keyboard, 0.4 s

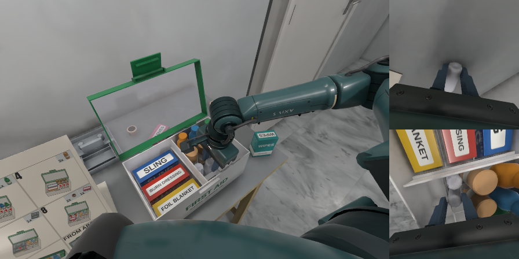R 47 474 308, -8 99 9, -60 -12 79, 32. L -743 534 72, 1 97 25, -85 -12 52, 27. Base. Head -22 47. Camera 553, 0 73 68, 100 0 0

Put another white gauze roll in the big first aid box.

L> d1 r19 x7
